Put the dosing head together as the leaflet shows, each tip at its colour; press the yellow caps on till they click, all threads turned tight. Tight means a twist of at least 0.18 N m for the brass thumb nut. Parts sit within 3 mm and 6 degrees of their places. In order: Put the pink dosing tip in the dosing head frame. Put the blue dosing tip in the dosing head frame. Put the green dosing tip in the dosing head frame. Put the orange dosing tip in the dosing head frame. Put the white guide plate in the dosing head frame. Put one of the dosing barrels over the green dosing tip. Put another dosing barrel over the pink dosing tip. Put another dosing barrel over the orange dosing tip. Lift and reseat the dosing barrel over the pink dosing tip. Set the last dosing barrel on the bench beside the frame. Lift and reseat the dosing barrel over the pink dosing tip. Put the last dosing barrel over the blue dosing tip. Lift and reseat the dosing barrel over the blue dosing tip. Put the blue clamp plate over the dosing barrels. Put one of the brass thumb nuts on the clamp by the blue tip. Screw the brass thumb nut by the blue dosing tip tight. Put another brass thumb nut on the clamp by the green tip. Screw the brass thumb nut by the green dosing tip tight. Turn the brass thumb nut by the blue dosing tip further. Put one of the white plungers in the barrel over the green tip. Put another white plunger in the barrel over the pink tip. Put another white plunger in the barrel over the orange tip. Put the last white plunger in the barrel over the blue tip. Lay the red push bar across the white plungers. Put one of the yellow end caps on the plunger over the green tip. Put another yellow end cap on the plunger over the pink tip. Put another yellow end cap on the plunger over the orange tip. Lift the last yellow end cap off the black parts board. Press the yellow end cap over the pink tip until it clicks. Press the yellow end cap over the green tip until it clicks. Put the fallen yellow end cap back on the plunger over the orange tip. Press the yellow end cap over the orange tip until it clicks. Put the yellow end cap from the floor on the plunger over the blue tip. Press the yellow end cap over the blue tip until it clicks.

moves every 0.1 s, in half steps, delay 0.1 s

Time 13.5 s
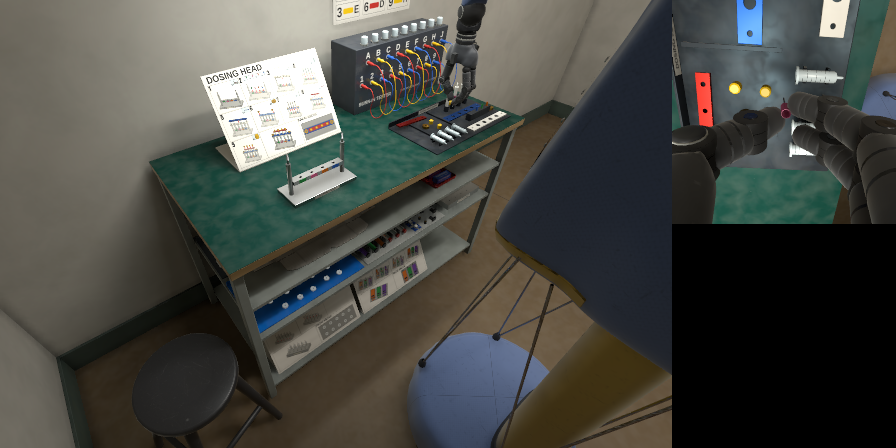C544 R595630553501600500563499422003t500489675i515512676m485519678e696510555

R419468437e421478508
R421470440e420476504
R419470437e416480501
R417470435500500500500e412480499
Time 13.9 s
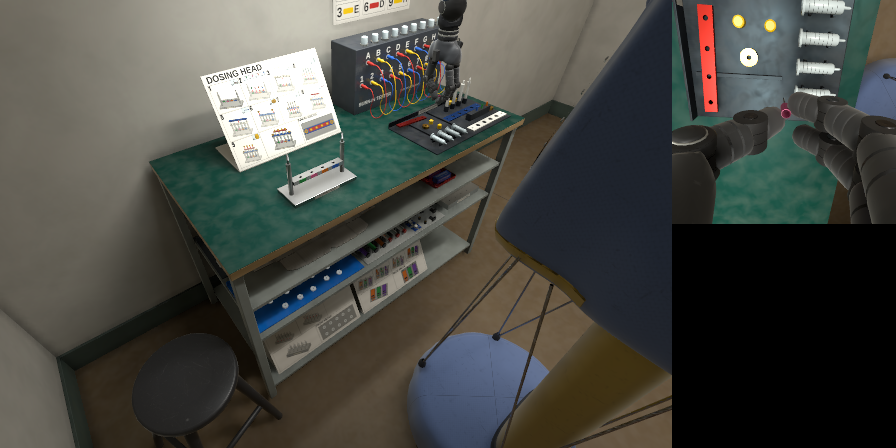C544 R576623540502600500563499422003t500489675i515512676m485519678e676503556

R419474437e409458487
R417474437498500500500e405448479
R417474437e409464481
R419476437e411482483
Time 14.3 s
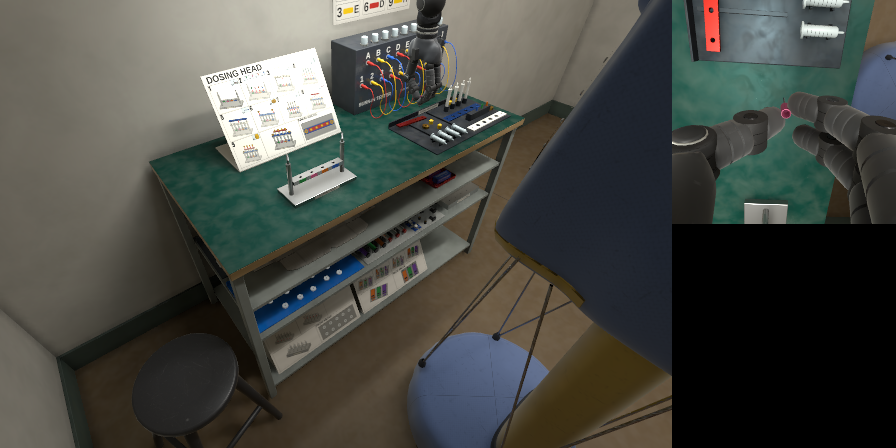C544 R558618526503600499563498422003t500489675i515512676m485519678e654494552

R419478437500500500500e413490483
R417480435e411492479
R417482437e413494477
R419482436498500500500e413494473
